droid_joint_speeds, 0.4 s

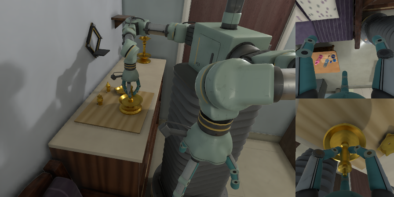R joints 92 44 -106 125 -124 93 -15, 397 -187 107, -1 0 -100, -36 -93 0, 20, tips 0 -17 145, 16 9 145, -16 10 145. L joints -13 111 12 116 -100 95 -89, 358 446 253, 0 0 -100, 0 -100 0, 142, tips 0 82 147, 71 -41 147, -71 -41 147. Torso joints 440. Base. Camera 557 666 624, -25 -81 -53, -96 27 5

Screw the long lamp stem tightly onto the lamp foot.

[-0.22, 0.04, 0.29, 0.01, -0.18, 0.25, 1.88, 0.85, 0.000, 0.000, 0.000, 0.000, 0.000, 0.000, 0.002, -0.002, -0.003, 0.01, 0.01, 0.00, 0.00, 0.01, 0.01, -0.01, 0.00, 0.000, 0.000, 0.000, 0.000, 0.000, 0.000, 0.000, 0.000, 0.000, -0.004, 0.000, 0.000, 0.000]
